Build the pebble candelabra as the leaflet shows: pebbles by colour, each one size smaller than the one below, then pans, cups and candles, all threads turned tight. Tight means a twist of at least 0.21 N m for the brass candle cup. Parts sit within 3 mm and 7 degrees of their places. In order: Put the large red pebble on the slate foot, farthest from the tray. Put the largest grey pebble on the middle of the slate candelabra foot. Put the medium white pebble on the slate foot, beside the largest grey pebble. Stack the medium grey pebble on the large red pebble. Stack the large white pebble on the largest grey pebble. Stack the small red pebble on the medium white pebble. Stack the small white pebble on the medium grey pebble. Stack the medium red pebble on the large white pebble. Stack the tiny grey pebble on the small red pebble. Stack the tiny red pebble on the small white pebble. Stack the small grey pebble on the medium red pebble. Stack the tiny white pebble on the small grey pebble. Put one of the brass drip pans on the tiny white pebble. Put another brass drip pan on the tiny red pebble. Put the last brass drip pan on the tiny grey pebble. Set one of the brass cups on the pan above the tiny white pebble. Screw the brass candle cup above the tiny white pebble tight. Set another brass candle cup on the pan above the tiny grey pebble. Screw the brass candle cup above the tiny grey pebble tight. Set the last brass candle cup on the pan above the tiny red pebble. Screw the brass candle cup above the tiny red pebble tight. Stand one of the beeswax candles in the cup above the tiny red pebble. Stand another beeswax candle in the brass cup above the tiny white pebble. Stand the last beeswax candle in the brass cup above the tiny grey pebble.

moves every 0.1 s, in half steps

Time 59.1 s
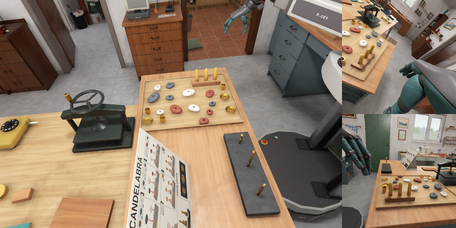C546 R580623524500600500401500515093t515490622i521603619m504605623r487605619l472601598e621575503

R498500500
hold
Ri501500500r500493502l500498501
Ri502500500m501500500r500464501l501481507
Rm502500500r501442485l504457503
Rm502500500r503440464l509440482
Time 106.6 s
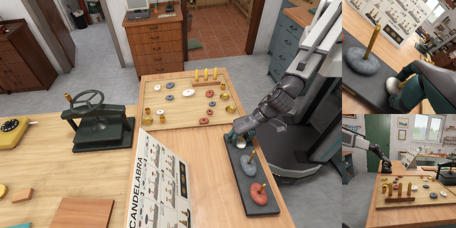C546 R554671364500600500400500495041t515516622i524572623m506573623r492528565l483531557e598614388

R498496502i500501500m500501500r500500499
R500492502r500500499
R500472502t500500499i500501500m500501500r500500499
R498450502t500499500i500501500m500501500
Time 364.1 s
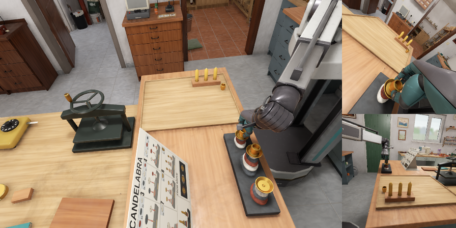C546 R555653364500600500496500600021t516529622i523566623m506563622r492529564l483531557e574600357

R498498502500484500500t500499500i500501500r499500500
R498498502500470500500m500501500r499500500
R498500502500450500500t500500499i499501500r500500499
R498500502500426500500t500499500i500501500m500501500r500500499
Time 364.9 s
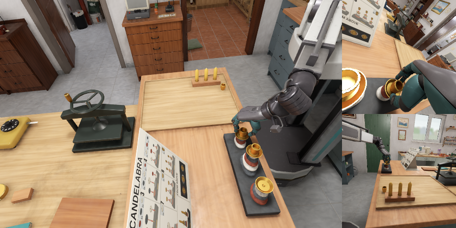C546 R555653364501600500417500556038t515521622i523574623m506574622r492529570l483531560e593599372

R500500504498398502500r499502507l500501509
R498498502498398500500r500501503
R498498502498396500500r500501503l500501505
R498498504498396500500l500501502
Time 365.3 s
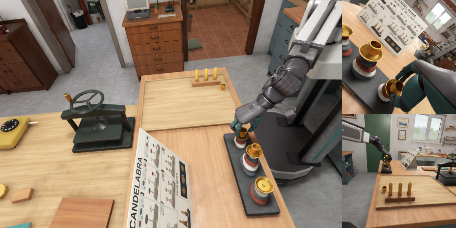C546 R555653364501600502403501474038t515520622i524574623m506574622r491531578l483531569e596599391

R498498504496398500500t500501500l500501502
R498500502496400500500
R496500502496402500500
R496498502496400500500
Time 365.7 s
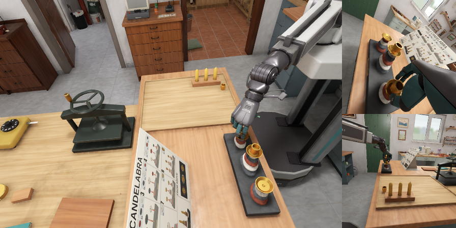C546 R555653364500600501445501416038t515521622i523574623m506574622r491531578l482532570e587599404

R496498502496398498500
R498498502498396498500
R498498500498398498500
R498498500498396496500
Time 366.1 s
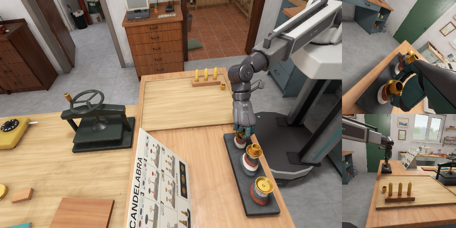C546 R555653364498600501517501402038t515521622i523574623m506574622r491531578l482532570e569599406

R498498500500396496500
R498498500500396496500
R500500500500398496500
R500500502500396496500
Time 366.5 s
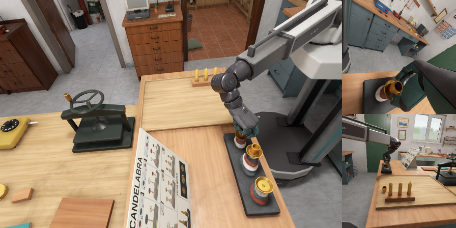C546 R555653364499600499580501440038t515521622i523574623m506574622r491531578l482532570e552600394

R500498502502398498500
R498498502502414498500
R500498500502434496500
R500498502502462496500
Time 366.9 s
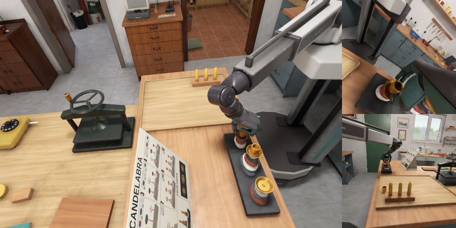C546 R555653364500600499600500494038t515521622i523574623m506574622r491531578l482532570e546600379

R500498502502486498500
R498498502
hold
hold
hold
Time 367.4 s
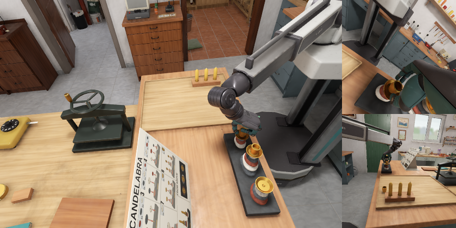C546 R555653364500600500600500496038t515521622i523574623m506574622r491531578l482532570e546600377

Rt500502500i500497500m500498500
R500500504t500506500i500493500m500494500
Rt500509500i500490500m500491500
R498498504500502500500t500509500i500494500m500491500
R498498502500514500500t500498500i500495500m500496501
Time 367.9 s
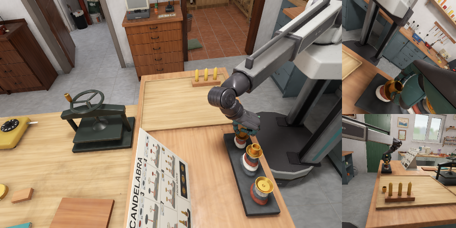C546 R555653364500600500600500496024t515526622i524566623m506565622r491531578l482532570e546600378

R498500502500534500500t500501499m500501500
R498500504500566500500t502516495i499490498m500495498r500500497l500500499
R498500502498592500500t504529489i498484496m500488494r500499496l501499497
R498498504498606500500t504528489i497484496r500499496l501499496
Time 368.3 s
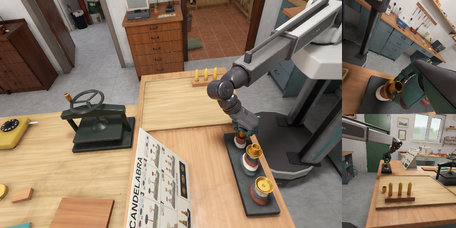C546 R555653364500600501589500454021t513528621i525564623m506564622r491531577l482532568e548600388

R498498504498610500500t506529488i497483495m499488495r500499496l502499496
R500498504498608500500t507530487i497483495m499488495r500499496l501500496
R500498504498608502500r500499496l501500496
R500498504500610502500t507527489i496484495m500490495r500499496l501499496
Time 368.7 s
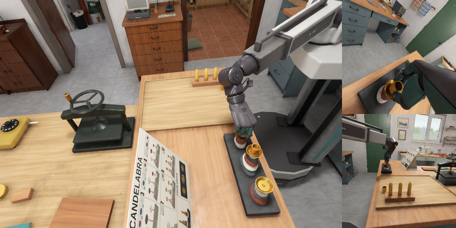C546 R554653364501600500528500404019t512529621i525563623m505563622r492530572l483531563e563600404

R500498504500608502500t507524490i496485495m500491496r500499496l501500496
R500498504498608502500t507522492i497485496m500492497r500499496
R502498504498608502500t507521492i498485496r500499496l500500498
R502498502500604502500r500500496l500500498
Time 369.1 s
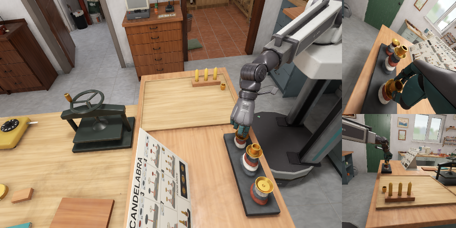C546 R554653365501600500451501413020t513529621i525565623m505564622r492528568l484531558e583599407

R502498502500600502500r500500496
R502498502500600502500
R502498500502600502500
R502498500502604500500t506520493r500500497
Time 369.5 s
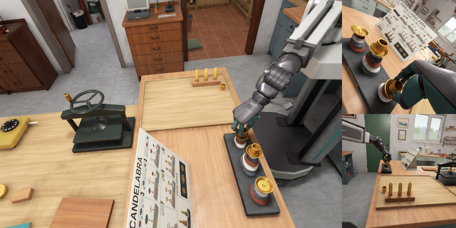C546 R554653365501600500405501469020t514529621i525565623m505564622r492528565l484531556e595599396

R502498500502608500500
R500498500502608502500
R500498500502608500500
R500498500502608500500
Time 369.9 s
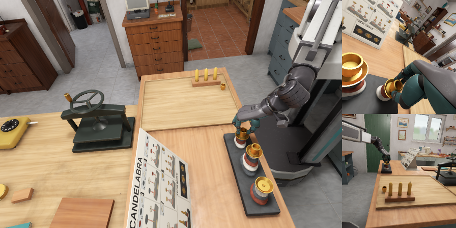C546 R555653365500600498411501545020t515529621i525565623m505563622r492528564l483531556e595599377

R500498500502608498500
R498500498502610498500
R498500500502608498500
R498498500502588498500
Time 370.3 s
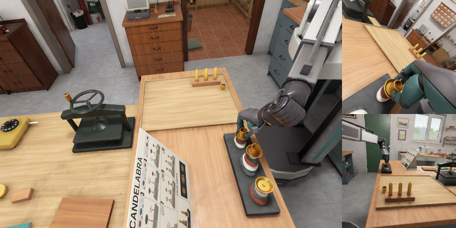C546 R555653365499600499461501592020t515529621i525565623m505563622r492528564l483531556e582600360

R498498500502560496500
R498498500502532498500
hold
R498498502500502498500i496483495m500493497r500501498
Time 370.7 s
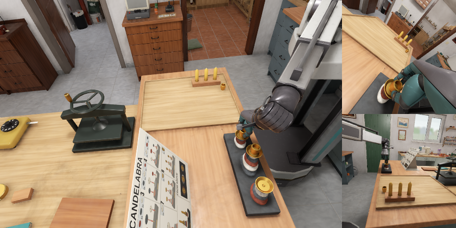C546 R555653364499600500498500600020t515529622i525565623m505563622r492528564l483531556e574600357

Rt504520493i496484496
Rt503513496i497488497m501497499
R498498502500498500500t502506499i500495499m500499500r500500499
R498498502500496500500t500501500i501500500m500499500r500499500l501500500
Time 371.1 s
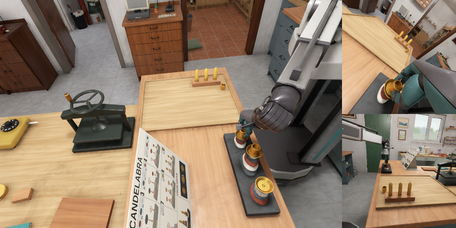C546 R555653365500600500498500600021t515528622i524565623m506563622r492529564l483531556e574600357

R498500502500494500500t500500499i501500500m500500499l501500500
R498500502500488500500i500501500m500501500l499500500
R498498502500474500500t500499500l499500500
R498498502500456500500t500499500i500502500m500502500
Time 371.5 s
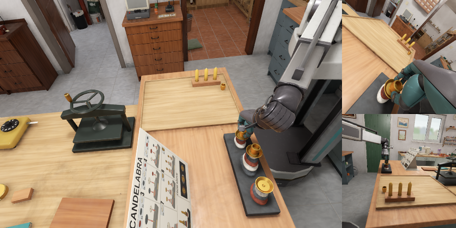C546 R555653364500600500487500599025t515526621i525567623m505565622r492528564l483531556e577600358

R498500502500434500500t500495500i500506499m500506499r500501502l500500502
R500500504498412500500t500494500i499507500m500510500r499501505l500500505
R500500504498400500500t500496501m501507501r499500506l500501510
R500498504500396502500t500498500r499502509l500500506
